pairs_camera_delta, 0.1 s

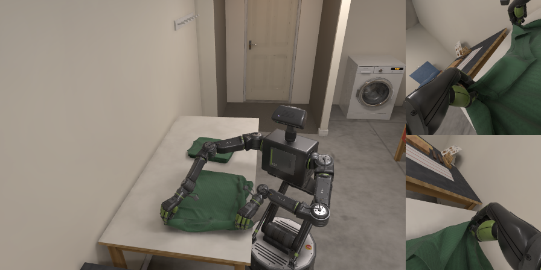R -193 473 1510, -23 95 22, -70 -1 -71, 0, tips 18 50 121, 20 60 127, 4 50 123, -13 49 122, -27 51 109. L 195 481 1455, -25 95 21, 69 2 72, 0, tips 17 -47 121, 23 -59 127, 5 -55 125, -13 -49 122, -28 -51 109. Base. Camera 1201, -6 -87 -49

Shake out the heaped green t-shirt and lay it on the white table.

R: position x=-2 y=+29 z=-13 rotation rx=+0.7 ry=-0.2 rz=-0.5 thumb thumb_x=+1 thumb_y=+23 thumb_z=-14 index index_x=+0 index_y=-26 index_z=-11 middle middle_x=+0 middle_y=-4 middle_z=-3 ring ring_x=+0 ring_y=+1 ring_z=+0 | L: position x=-2 y=+24 z=-13 rotation rx=+1.0 ry=-0.5 rz=-1.4 thumb thumb_x=+3 thumb_y=-26 thumb_z=-15 index index_x=-4 index_y=+23 index_z=-11 middle middle_x=+0 middle_y=+9 middle_z=-4 ring ring_x=+0 ring_y=+0 ring_z=+0 little little_x=+0 little_y=+0 little_z=+0 | base forward=+0 left=+0 turn_left=+0.0
